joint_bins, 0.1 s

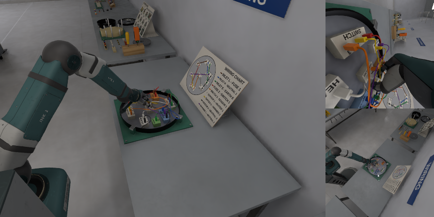R joints 43 45 100 -19 -56, 533 -472 85, -2 -67 -74, 100 -3 0, 15, tips 15 26 124, 16 68 125, 6 44 71. Torso joints 625. Base. Camera -309 -327 766, 74 -20 -65, -26 -97 0

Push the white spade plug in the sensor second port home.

127 123 132 130 129 38 128 128 128 128 128 128 128 128 129 128 128 128 128
